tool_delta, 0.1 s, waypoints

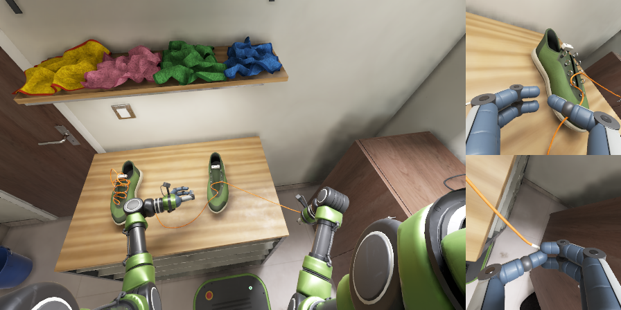R 328 841 307, 23 91 35, 75 -40 52, 0, tips 0 -4 127, 12 4 130, -12 2 129. L -194 813 403, 55 50 67, 83 -41 -37, 10, tips 0 14 129, 12 -13 131, -12 -13 131. Base. Camera 1785, 0 80 60, 100 0 0

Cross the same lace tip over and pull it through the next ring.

R560479512497512424501t500501500i500498499m500499500 L500500500500499499500t500500500i500501500m500500500 B501500500
